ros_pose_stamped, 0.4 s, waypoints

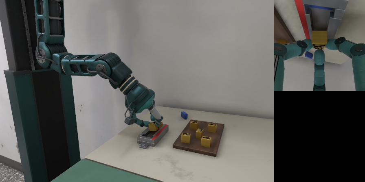R 357 153 877, 2 58 -82, -97 20 12, 15, tips 0 -21 152, 19 11 152, -4 3 145. Camera 745 -367 1129, -64 73 -22, 76 65 -4
pose: {position: {x: 0.3566, y: 0.1530, z: 0.8767}, orientation: {x: -0.588, y: 0.749, z: 0.233, w: 0.195}}
gripper: {position: 0.0153}
thumb: {thumb_x: 0.0000, thumb_y: -0.0215, thumb_z: 0.1518}
index: {index_x: 0.0185, index_y: 0.0107, index_z: 0.1516}
middle: {middle_x: -0.0044, middle_y: 0.0025, middle_z: 0.1454}

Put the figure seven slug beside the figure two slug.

pose: {position: {x: 0.3625, y: 0.1554, z: 0.8707}, orientation: {x: -0.571, y: 0.767, z: 0.265, w: 0.123}}
gripper: {position: 0.0009}
thumb: {thumb_x: 0.0000, thumb_y: -0.0101, thumb_z: 0.1470}
index: {index_x: 0.0056, index_y: 0.0029, index_z: 0.1453}
middle: {middle_x: -0.0042, middle_y: 0.0023, middle_z: 0.1453}
